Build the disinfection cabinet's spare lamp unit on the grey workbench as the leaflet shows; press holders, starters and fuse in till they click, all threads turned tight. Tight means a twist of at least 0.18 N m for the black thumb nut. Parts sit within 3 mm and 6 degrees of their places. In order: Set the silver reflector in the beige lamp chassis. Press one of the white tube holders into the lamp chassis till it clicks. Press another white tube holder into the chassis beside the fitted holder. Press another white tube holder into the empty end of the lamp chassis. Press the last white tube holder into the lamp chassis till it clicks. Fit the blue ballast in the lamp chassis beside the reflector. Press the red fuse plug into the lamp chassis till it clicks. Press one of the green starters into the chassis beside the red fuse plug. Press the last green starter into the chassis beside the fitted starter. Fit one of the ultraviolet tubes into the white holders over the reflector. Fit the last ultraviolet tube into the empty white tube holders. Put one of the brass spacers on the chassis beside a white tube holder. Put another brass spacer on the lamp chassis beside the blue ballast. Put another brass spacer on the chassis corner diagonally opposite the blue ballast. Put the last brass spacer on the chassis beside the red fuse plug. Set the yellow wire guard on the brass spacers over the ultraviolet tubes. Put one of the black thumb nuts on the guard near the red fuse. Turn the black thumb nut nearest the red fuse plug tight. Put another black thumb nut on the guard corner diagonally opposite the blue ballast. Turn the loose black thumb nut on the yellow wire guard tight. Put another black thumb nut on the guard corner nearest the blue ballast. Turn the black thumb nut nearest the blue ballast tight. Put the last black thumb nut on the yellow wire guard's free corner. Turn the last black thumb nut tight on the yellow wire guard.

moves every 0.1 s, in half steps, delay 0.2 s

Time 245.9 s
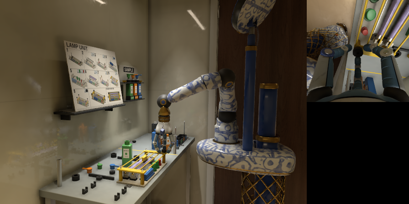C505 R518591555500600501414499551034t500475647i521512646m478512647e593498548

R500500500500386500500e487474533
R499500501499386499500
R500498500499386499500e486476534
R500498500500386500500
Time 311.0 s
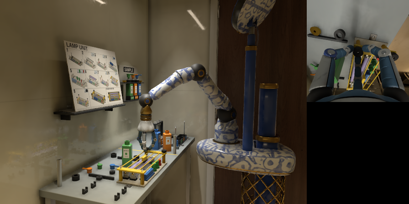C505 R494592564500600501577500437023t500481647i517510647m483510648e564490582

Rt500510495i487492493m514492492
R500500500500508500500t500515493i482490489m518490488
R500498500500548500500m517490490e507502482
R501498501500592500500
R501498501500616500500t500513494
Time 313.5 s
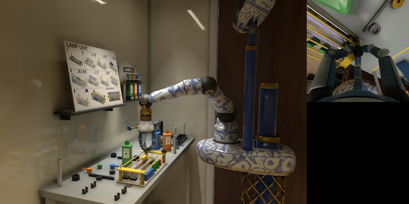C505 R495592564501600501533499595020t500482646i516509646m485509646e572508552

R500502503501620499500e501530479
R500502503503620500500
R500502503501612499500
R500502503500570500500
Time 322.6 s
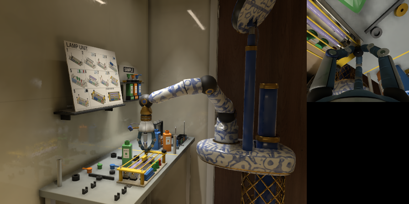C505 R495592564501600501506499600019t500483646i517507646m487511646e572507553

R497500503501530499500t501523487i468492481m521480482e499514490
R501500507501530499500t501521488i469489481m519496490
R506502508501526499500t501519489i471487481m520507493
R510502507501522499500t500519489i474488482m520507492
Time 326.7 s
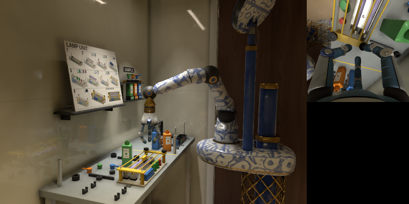C505 R499581562500600501413499549034t500475647i521513647m479512646e577494561

hold
R500500500 B500503500
B500508500
B500516500
B500522500
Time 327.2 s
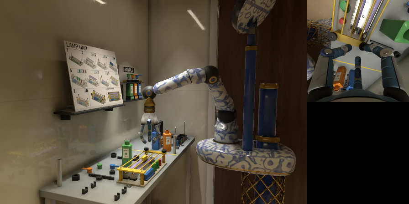C505 R499581561500600501413499549034t500475647i521513647m479512646e577494561

B500528500
B500533500
B500538500
B500542500
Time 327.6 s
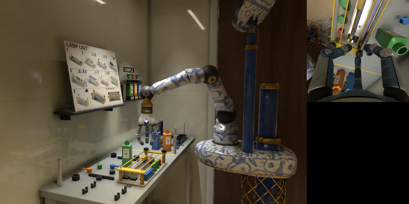C505 R495581552500600501413499549034t500475647i521513647m479512646e574494553

B500545500
B500547500
B500547500
B500548500
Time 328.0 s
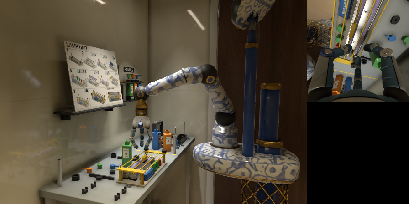C505 R489581535500600501413499549034t500475647i521513647m479512646e568494537

B500547500
B500546500
B500543500
B500539500
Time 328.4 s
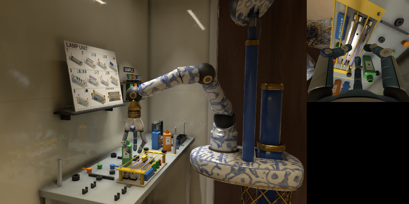C505 R482581516500600501413499549034t500475647i521513647m479512646e561494518

B500535500
B500530500
B500525500
B500518500
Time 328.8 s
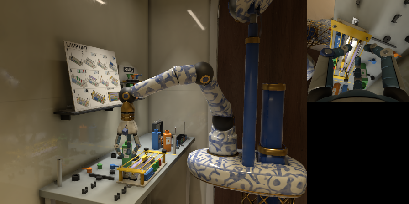C505 R476581501500600501413499549034t500475647i521513647m479512646e555494502

B500511500
B500505500
hold
hold
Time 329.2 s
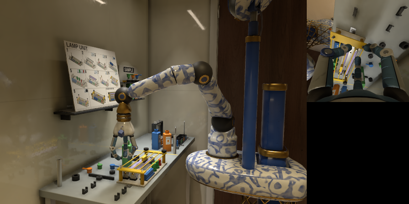C505 R474581494500600502413499549034t500475647i521513647m479512646e552494494

R499484504500496500500t500499500i502500500m498501500
R493474510500488500500
R486486523500472500500m499501500
R477508534500456500500
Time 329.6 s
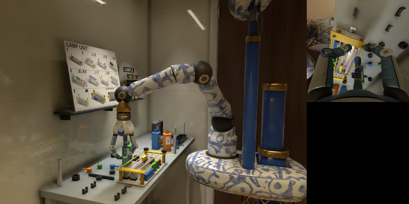C505 R474579495500600501412499548035t500474647i522513647m478513646e552494494

R470526544500442500500
R466536551500434500500
R465540555500428500500e453514530
R465540555500426500500e455516531
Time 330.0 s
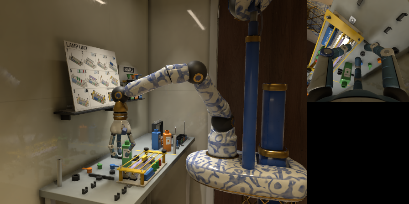C505 R469581503500600502401500515037t500474647i523513647m477513646e547493499

R463540554499428501500e455518534
R465540552499432501500e458518534
R470538547499440501500
R477538537500450500500
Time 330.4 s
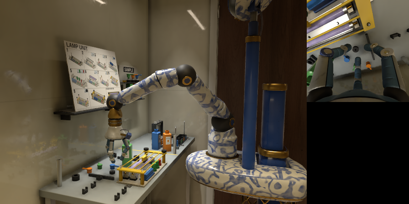C505 R461590514500600501407501463037t500474647i523513647m477513646e538497506

R485540524500468500500
R492538511500486500500
R499522501
R500506500
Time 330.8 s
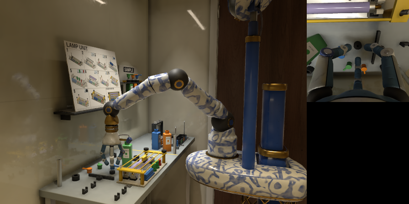C505 R457599521501600501423501437037t500474647i523513647m477513646e530501512

hold
hold
R501516499
R501530499501498501500
R500534500
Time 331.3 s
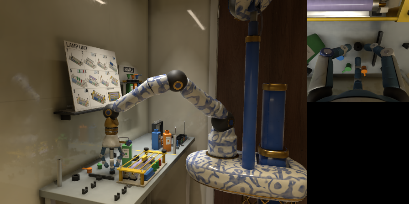C505 R457601521501600501423501436037t500474647i523513647m477513646e529502512

R500526500
R501514501
hold
hold
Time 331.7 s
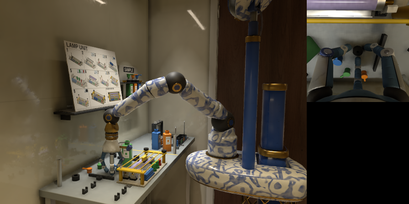C505 R457607521500600501423501436037t500474647i523513647m477513646e528504511

Rt500505500i496498500m504497500
hold
Rt500505500
Rt500505500i496497500m504498500
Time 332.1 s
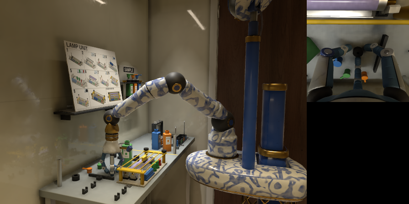C505 R457607521500600501423501436033t500476647i522512647m479512647e528504511

Rt500505500i496498500m504498500
Rt500505500i496498500m504498500
Rt500501500i499500500m502499500
Rt500505498i493496497m507496497
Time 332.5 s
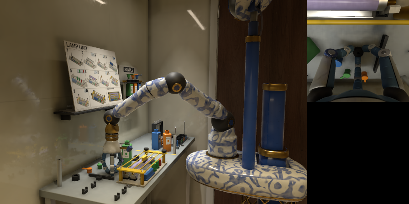C505 R457607521500600501423501436023t500482647i518510647m483510647e528504511

Rt500510495i487492493m513492493
R500502500t500515492i482489489m518490489
Rt500514493
Rm516491491
R500498500i483490491
R500496500
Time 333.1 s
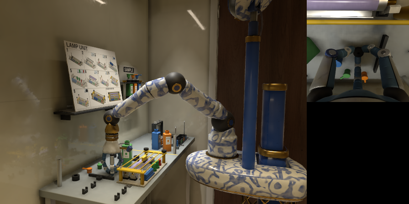C505 R457608521500600501423501436020t500483646i517509646m485509646e527505511

R500494500
R500490500
R500486500
R500484500
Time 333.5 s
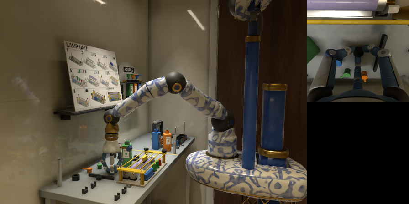C505 R457607521500600501423501436020t500483646i517509646m485508646e528504511

R500488500
hold
R500498500
hold
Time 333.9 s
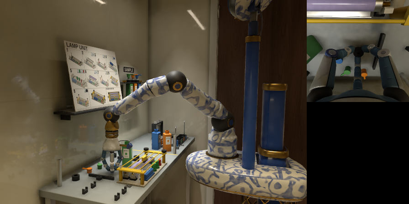C505 R457604521500600501423501436020t500483646i517509646m485508646e528503511

Ri482490490m516493492
R501488499500498500500
R504468496500494500500
R517452486500478500500e525472497
R531444472499458499500e538460496
R542442457500440497500
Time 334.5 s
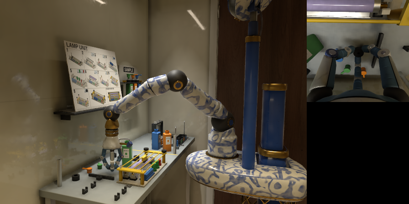C505 R457601520500600501425501434020t500483646i517510646m485509646e530501512

R552444448501426499500
R558452445501418499500
R561464447500416497500
R559474449500418497500
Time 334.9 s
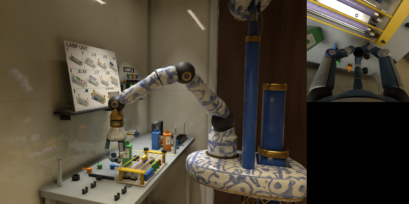C505 R465589512500600501457501410020t500483646i517510646m485509646e539492512

R561482450499418499500e541470507
R561488450499416499500
R559492452500418497500
R554496455500424497500
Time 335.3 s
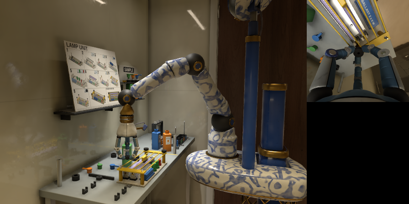C505 R478583501500600501516501401020t500483646i517510646m485509646e549483514

R549500459500432500500
R538510470500448500500
R524528482499470499500
R511530491500486497500
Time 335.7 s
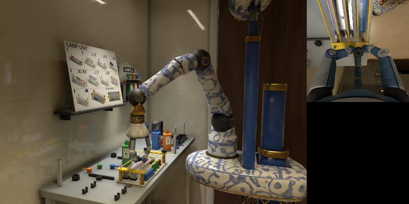C505 R489583492501600502566501425020t500483646i517510646m485509646e556479516

R503516497
hold
hold
hold
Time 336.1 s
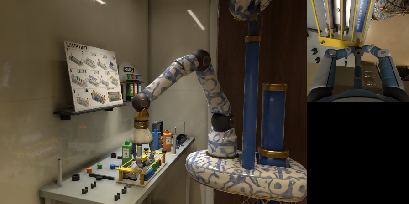C505 R493587489501600502577500436020t500483646i517510646m485509646e555480515

hold
R499504501499500501500
R499508501497500503500
R500508500
R500508500
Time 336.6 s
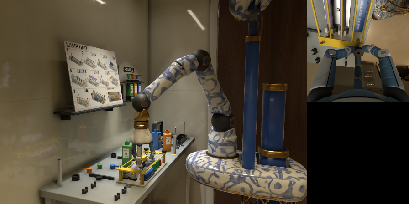C505 R493588489501600502577500436020t500483646i517510646m485509646e555480515

R500510500
R500510500
hold
hold
